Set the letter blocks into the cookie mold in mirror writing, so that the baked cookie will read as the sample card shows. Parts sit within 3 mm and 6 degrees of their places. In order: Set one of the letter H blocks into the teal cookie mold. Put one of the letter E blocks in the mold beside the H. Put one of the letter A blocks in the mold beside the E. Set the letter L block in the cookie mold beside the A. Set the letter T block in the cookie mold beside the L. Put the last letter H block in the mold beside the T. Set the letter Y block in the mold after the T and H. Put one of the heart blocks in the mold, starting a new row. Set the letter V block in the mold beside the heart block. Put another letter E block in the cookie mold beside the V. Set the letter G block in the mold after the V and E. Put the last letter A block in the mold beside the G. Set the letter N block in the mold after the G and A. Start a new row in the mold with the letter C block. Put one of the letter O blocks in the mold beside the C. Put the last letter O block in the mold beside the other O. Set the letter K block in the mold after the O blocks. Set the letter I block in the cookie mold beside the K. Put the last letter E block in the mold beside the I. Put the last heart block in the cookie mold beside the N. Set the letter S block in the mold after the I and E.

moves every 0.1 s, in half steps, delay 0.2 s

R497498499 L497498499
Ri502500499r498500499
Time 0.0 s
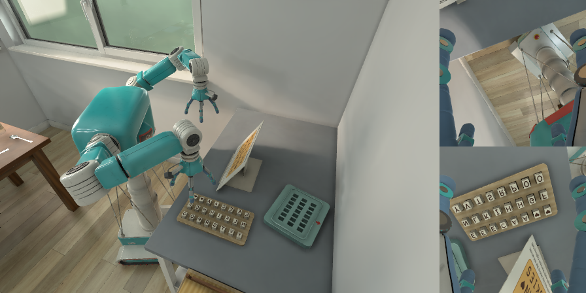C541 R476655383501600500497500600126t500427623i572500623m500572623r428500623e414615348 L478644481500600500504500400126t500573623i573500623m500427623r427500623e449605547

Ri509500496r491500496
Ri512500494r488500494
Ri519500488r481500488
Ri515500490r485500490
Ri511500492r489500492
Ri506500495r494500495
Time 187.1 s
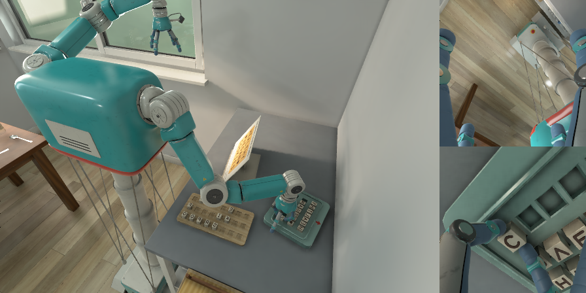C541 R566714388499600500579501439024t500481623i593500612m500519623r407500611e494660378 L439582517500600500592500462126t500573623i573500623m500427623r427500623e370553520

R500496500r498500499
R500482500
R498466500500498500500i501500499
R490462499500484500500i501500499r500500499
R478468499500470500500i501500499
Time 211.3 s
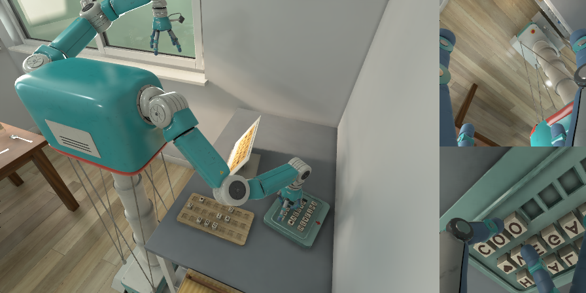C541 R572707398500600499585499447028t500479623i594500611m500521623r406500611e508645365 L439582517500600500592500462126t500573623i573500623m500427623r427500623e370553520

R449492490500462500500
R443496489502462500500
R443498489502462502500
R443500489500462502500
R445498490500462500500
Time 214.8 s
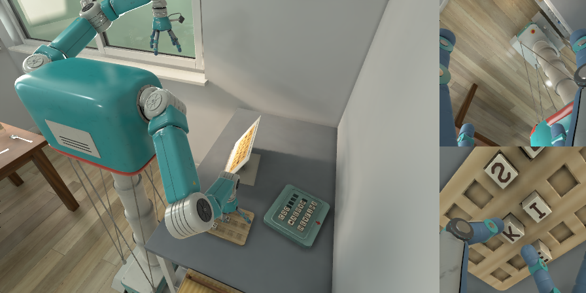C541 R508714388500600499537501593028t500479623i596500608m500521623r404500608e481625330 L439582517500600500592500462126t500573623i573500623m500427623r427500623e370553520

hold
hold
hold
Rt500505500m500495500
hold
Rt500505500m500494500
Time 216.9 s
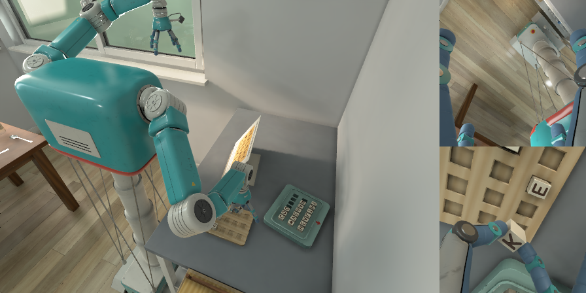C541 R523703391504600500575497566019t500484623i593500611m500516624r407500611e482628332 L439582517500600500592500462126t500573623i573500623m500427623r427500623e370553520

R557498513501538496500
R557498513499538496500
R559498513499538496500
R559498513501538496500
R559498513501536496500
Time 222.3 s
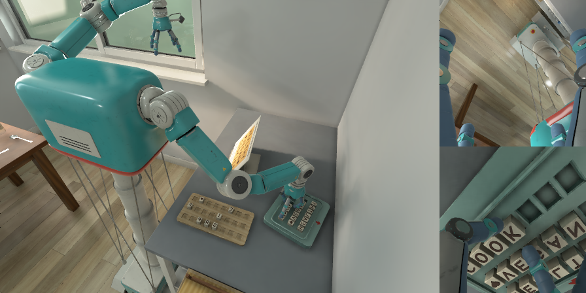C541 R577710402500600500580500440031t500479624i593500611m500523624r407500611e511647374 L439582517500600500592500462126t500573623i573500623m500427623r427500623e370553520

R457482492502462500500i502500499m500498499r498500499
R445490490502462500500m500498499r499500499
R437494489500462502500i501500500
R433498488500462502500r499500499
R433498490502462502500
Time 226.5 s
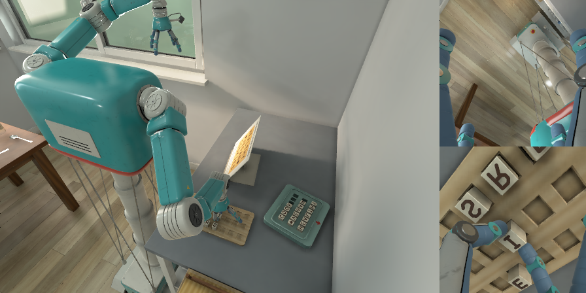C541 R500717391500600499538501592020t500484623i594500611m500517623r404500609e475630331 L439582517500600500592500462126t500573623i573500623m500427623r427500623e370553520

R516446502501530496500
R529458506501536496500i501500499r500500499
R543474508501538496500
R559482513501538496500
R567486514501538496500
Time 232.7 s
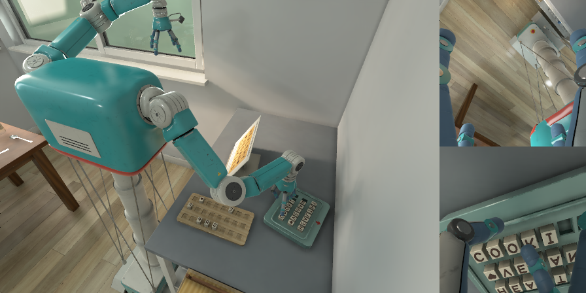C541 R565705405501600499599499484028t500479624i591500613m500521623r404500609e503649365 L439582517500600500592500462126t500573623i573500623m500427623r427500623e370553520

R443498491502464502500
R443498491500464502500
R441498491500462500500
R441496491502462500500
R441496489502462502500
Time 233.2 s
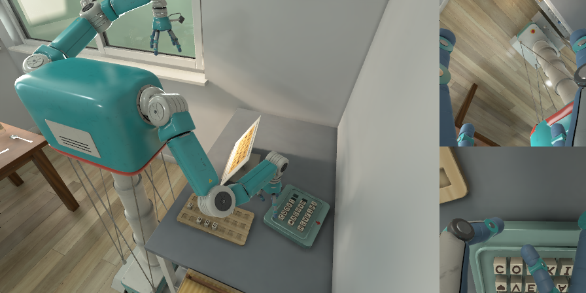C541 R551705404500600499599500515028t500479624i591500613m500521623r404500609e496648357 L439582517500600500592500462126t500573623i573500623m500427623r427500623e370553520

R443498489500462502500
R443498491500462500500
R443498491500462500500
R441498491502462502500
R441500491502462502500
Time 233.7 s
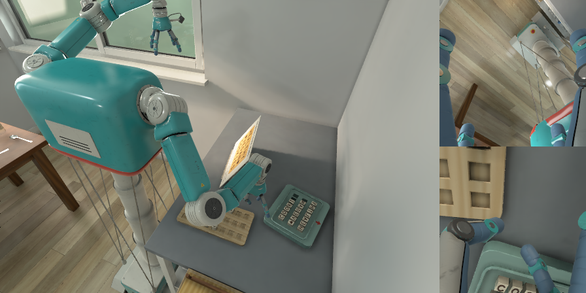C541 R534705401500600499585500552028t500479624i591500613m500521623r404500609e487643345 L439582517500600500592500462126t500573623i573500623m500427623r427500623e370553520

R443508491500464500500
R443518491500464500500
R449522492502462502500
R457522492502462502500
R471522494500462500500
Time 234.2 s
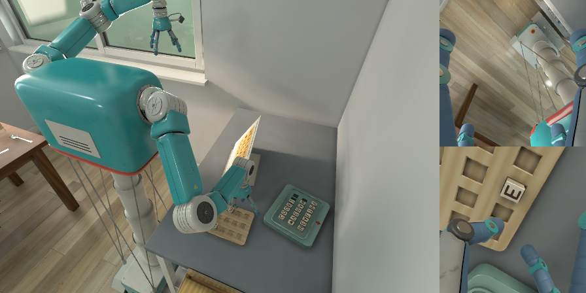C541 R520707399500600499565500576028t500479624i591500613m500521623r404500609e482639339 L439582517500600500592500462126t500573623i573500623m500427623r427500623e370553520

R481522495500464500500
R490514499500478500500
hold
hold
hold
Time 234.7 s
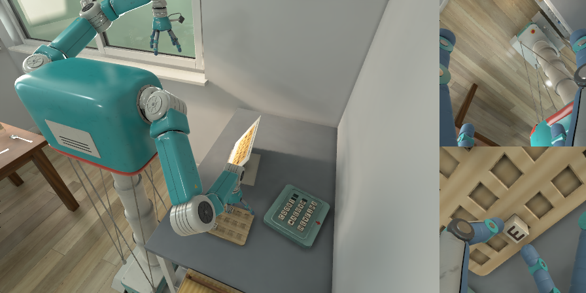C541 R513713398500600499538501592028t500479624i591500613m500521623r404500609e482636337 L439582517500600500592500462126t500573623i573500623m500427623r427500623e370553520

hold
hold
R500496500
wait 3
R500504502
R497510504
R497516504
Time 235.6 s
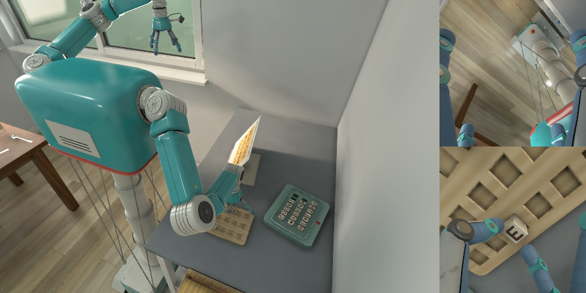C541 R513713398500600499538501592028t500479624i591500613m500521623r404500609e482636337 L439582517500600500592500462126t500573623i573500623m500427623r427500623e370553520

R498518502
R500512500
R500502498
hold
hold
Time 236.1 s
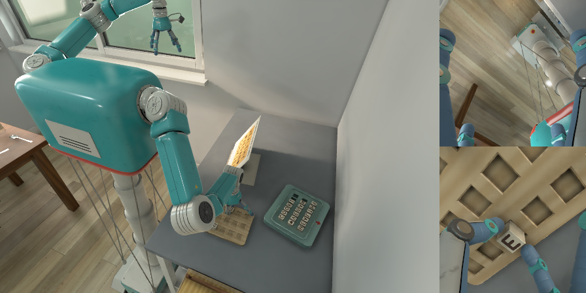C541 R513717399500600499538501592028t500479624i591500613m500521623r404500609e482638338 L439582517500600500592500462126t500573623i573500623m500427623r427500623e370553520

Rt500506500i506500495m500495500
Rm500494500
Rt500502499m500498499
Rt500503499i502500498m500496499r501500501
R500496500t500502499i501500499r499500500
R500482500t500503499m500497499r500500501
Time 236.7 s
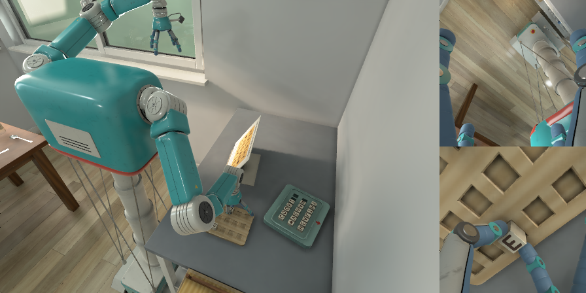C541 R513717399500600499538501592020t500484624i595500609m500518624r404500609e482638338 L439582517500600500592500462126t500573623i573500623m500427623r427500623e370553520

R502466500500502500500i499500501r502500502
R508452499500514498500i498500502r502500502
R520448501500530498500t500502499
R536458503501538496500i499500501
R552472506501538496500
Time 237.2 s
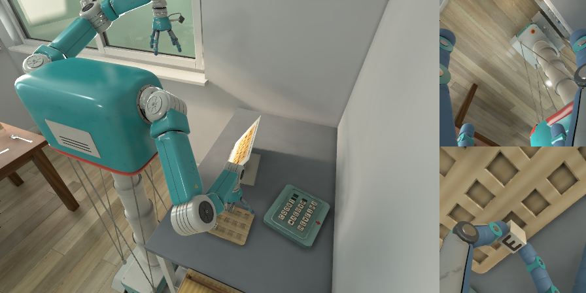C541 R513711399500600499542500591019t500484623i595500609m500517623r405500610e482636337 L439582517500600500592500462126t500573623i573500623m500427623r427500623e370553520

R564482507501538496500
R572488509501538496500
R573492509501538496500
R573496509501538496500
R570498508501538496500
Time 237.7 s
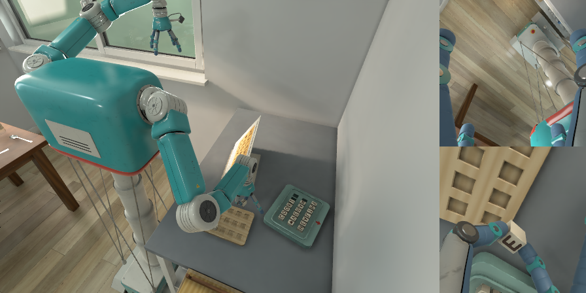C541 R530704401504600500573498568019t500484623i594500610m500517623r405500610e487640343 L439582517500600500592500462126t500573623i573500623m500427623r427500623e370553520

R567498510501536496500
R567498510499536496500
R565498512499538496500
R563498511501538494500
R561498511501538494500
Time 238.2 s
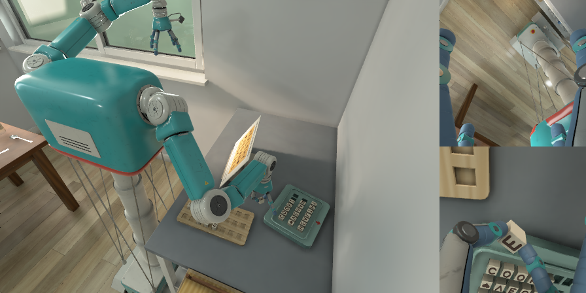C541 R547704403506600499591495542019t500484623i594500610m500517623r405500610e494644351 L439582517500600500592500462126t500573623i573500623m500427623r427500623e370553520

R559498511501538496500
R559498513501538496500
R557498513501538496500
R553498514501536496500
R551498514499536494500
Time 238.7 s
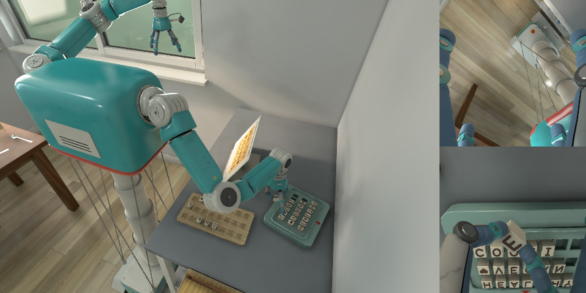C541 R563704406508600497599492507019t500484623i594500610m500517623r405500610e502648362 L439582517500600500592500462126t500573623i573500623m500427623r427500623e370553520

R551498514499538494500
R549496513501538496500
R546496515501538496500
R540500514501538494500
R533504511501538494500
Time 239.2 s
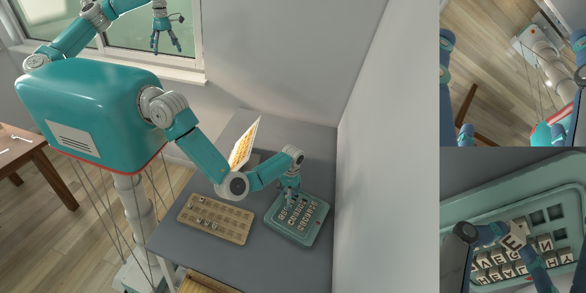C541 R578704411510599494594489469019t500484623i594500610m500517623r405500610e511648378 L439582517500600500592500462126t500573623i573500623m500427623r427500623e370553520

R521512507501536496500
R514520504501534496500
R506526503500522498500
R500528500500508498500
R498518498
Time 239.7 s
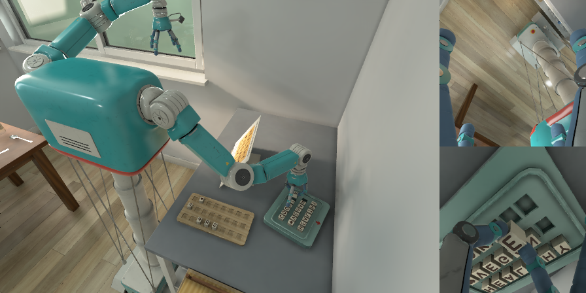C541 R585707413511599491580486442019t500484623i594500610m500517623r405500610e514648385 L439582517500600500592500462126t500573623i573500623m500427623r427500623e370553520

hold
hold
hold
R498504498502500502500
R497510495
R496508497503500505500
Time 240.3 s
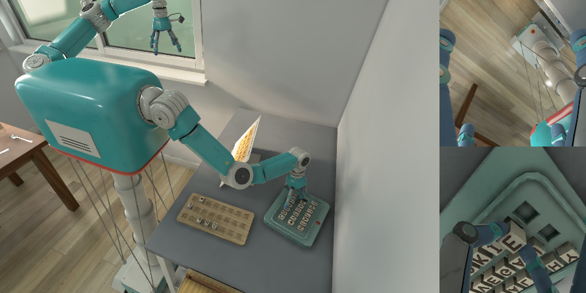C541 R585711413511599491578486439019t500484623i594500610m500517623r405500610e514649387 L439582517500600500592500462126t500573623i573500623m500427623r427500623e370553520

R496504499505500507500
R502504498508500511500
R505506495512500516500
R505504497510500512500
hold
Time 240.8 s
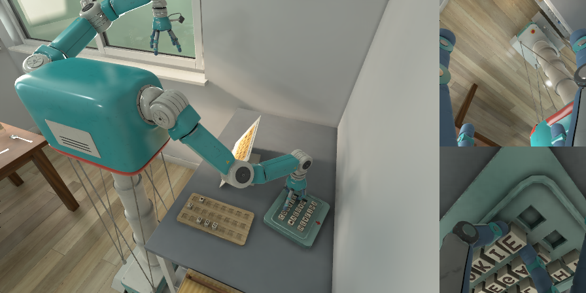C541 R585713413505600495579493439019t500484623i594500610m500517623r405500610e515648389 L439582517500600500592500462126t500573623i573500623m500427623r427500623e370553520

hold
Rt500501500
Rm500499500
Rt500499500m500501500
Rt500498500m500502500
Rt500496500m500504500
hold
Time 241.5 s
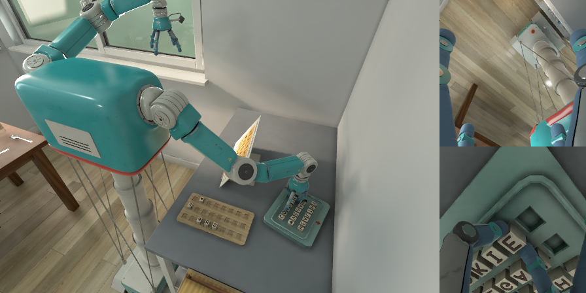C541 R585714413500600500579500438020t500484624i594500610m500518623r405500610e517646390 L439582517500600500592500462126t500573623i573500623m500427623r427500623e370553520

Rt500497500m500502500
hold
R500494498m500502500
R500480498
R498466498500498500500i501500499m500501500r499500499
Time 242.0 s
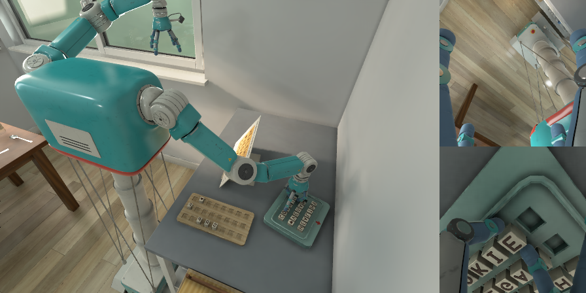C541 R585714413500600500579500438027t500480624i594500610m500520623r405500610e517647390 L439582517500600500592500462126t500573623i573500623m500427623r427500623e370553520

R489462492500484500500
R478468487500470502500
R459476478500464502500i502500498r498500498
R442482469500462502500
R422490464502462502500i503500497
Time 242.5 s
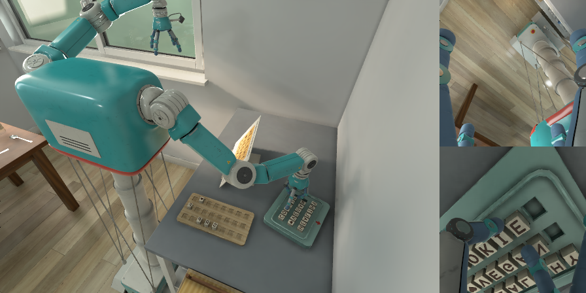C541 R583707412500600499585499448029t500479623i594500611m500521623r406500611e516647385 L439582517500600500592500462126t500573623i573500623m500427623r427500623e370553520

R413494463502462502500m500499500r497500497
R410498464502462500500
R410498468502462500500i503500497
R411498475500462502500r498500498
R410498479500462502500
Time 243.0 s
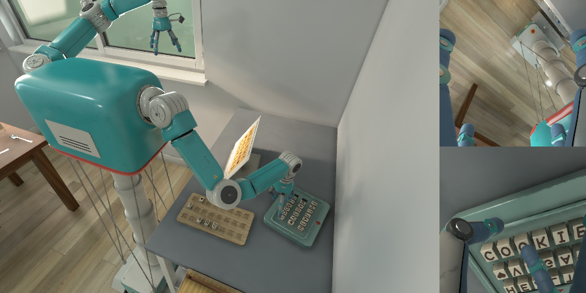C541 R563705403500600499598500481028t500479623i594500610m500521623r406500610e501651365 L439582517500600500592500462126t500573623i573500623m500427623r427500623e370553520

R409498484502462502500
R409498488502462502500
R410496493500464502500
R411498497500464500500
R411498503502462500500
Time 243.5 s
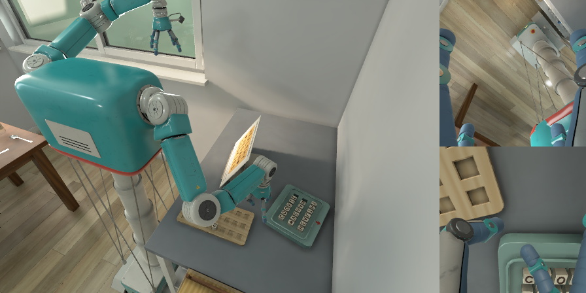C541 R539705398500600499599500516028t500479623i594500610m500520623r406500611e484649350 L439582517500600500592500462126t500573623i573500623m500427623r427500623e370553520

R410498507502462502500
R411496511500462502500
R411498515500462500500
R410498521500462500500
R409498525502462502500
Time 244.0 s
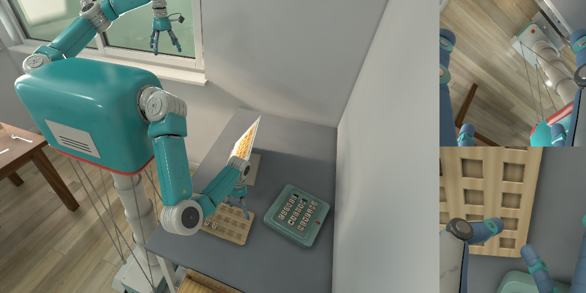C541 R515705399500600499587500549028t500479623i594500610m500520623r406500611e472644341 L439582517500600500592500462126t500573623i573500623m500427623r427500623e370553520

R411506529502462502500
R412516531500464500500
R420520535500464500500
R432522532500462502500
R452524523500462502500
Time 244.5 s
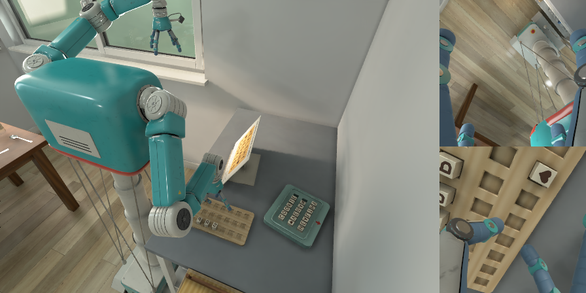C541 R491707406500600499565500576028t500479623i594500610m500520623r406500611e466642339 L439582517500600500592500462126t500573623i573500623m500427623r427500623e370553520

R470522514502464502500
R485512506502478500500
R496502501500492500500
hold
R500498500
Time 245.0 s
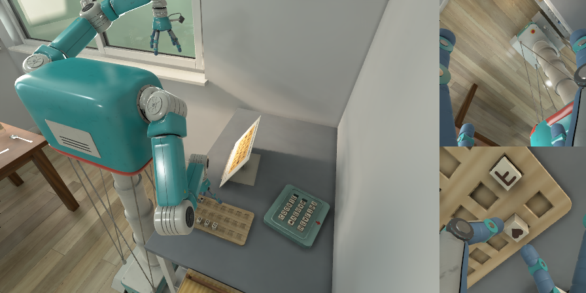C541 R479713411500600499538500592028t500479623i594500610m500520623r406500611e468645341 L439582517500600500592500462126t500573623i573500623m500427623r427500623e370553520

R500500500
R500506502
R497512506
R497516504
R500518500
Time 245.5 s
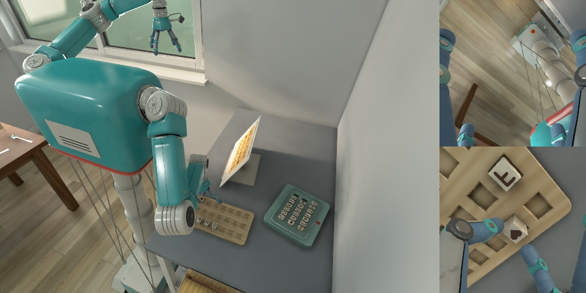C541 R479714412500600499538501592028t500479623i594500610m500520623r406500611e468646342 L439582517500600500592500462126t500573623i573500623m500427623r427500623e370553520

R500510498
hold
hold
Rt500505500i502500498m500496500
Rt500506500m500495500
Rm500495500
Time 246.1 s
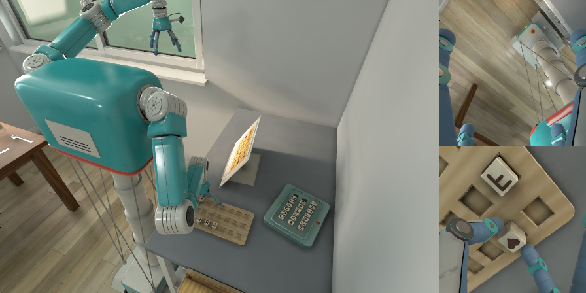C541 R479717412500600499538501592028t500479623i594500610m500520623r406500611e468646343 L439582517500600500592500462126t500573623i573500623m500427623r427500623e370553520

Rt500502499i502500498m500497499r498500498
R500496500i502500499r499500499
R500484500
R502468498500502500500i501500499
R511456494500516498500
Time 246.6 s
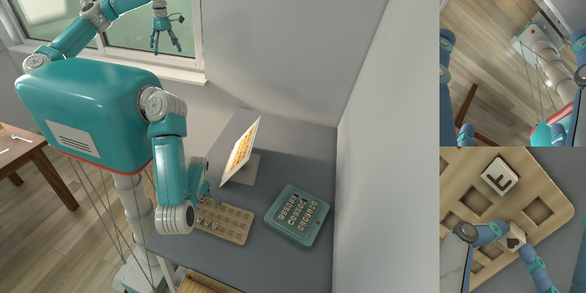C541 R479717412500600499538501592020t500484623i593500611m500517623r407500611e468646343 L439582517500600500592500462126t500573623i573500623m500427623r427500623e370553520

R524450487501530496500i498500501
R544460478501538496500
R563474469500538498500
R582484466500538498500
R594488464501538496500
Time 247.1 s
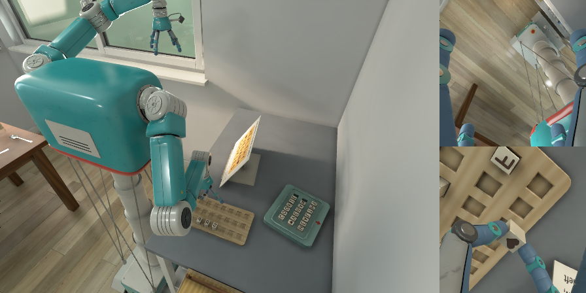C541 R484707410502600500554499584020t500484623i593500611m500517623r407500612e466644340 L439582517500600500592500462126t500573623i573500623m500427623r427500623e370553520

R598492466501538494500
R600496468501538494500
R601496475499538496500
R600494479499538496500
R599492485501538496500
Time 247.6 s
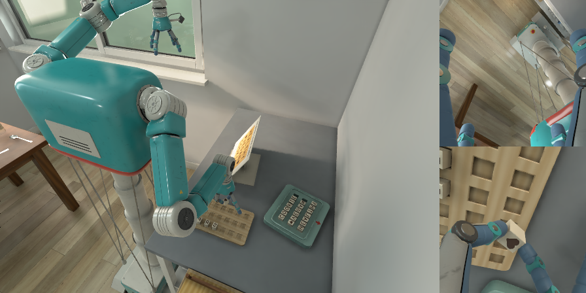C541 R509704401505600500580496560020t500484623i592500611m500517623r407500612e469642339 L439582517500600500592500462126t500573623i573500623m500427623r427500623e370553520

R599492488501538496500
R598490494501536496500
R599490499501536496500
R601490503499538494500
R600490507499538494500
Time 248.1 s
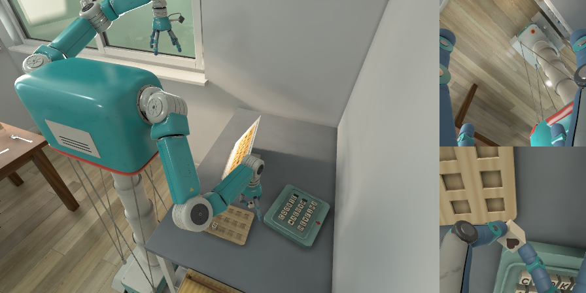C541 R536703397507600498596494528020t500484623i592500611m500517623r407500612e481646346 L439582517500600500592500462126t500573623i573500623m500427623r427500623e370553520

R599488511501538496500
R599488515501538496500
R600488521499538496500
R599488527499536494500
R600490531501536494500
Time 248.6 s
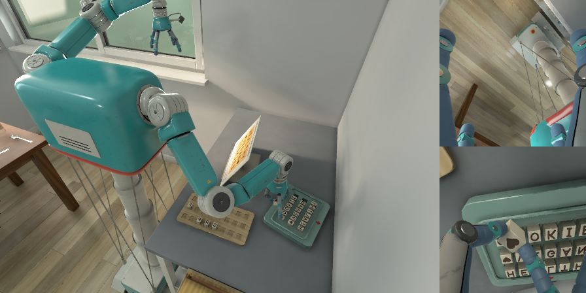C541 R563700399509600496599491493020t500484623i592500611m500517623r407500612e498649360 L439582517500600500592500462126t500573623i573500623m500427623r427500623e370553520

R598492533501538494500
R588492533501538496500
R574494531499538496500
R553504524499538494500
R532514515501534494500
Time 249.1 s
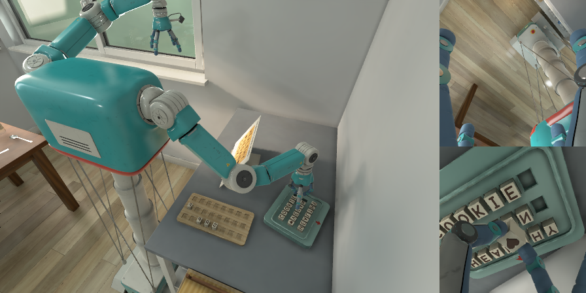C541 R591698409510599493589488456020t500484623i592500611m500517623r407500612e520643386 L439582517500600500592500462126t500573623i573500623m500427623r427500623e370553520

R513512506501520496500
hold
hold
R498498498500500500500
hold
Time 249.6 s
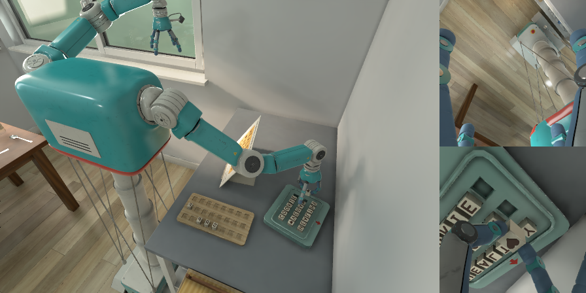C541 R597701412511599491578485439020t500484623i592500611m500517623r407500612e523641393 L439582517500600500592500462126t500573623i573500623m500427623r427500623e370553520

hold
L500498498
R500508498e499512504 L498508498e500510500
R500524498e497528508 L498522498e500526502
R498534500e497542510 L500532500e500536502
R498528500e497538508 L500530500e500534500
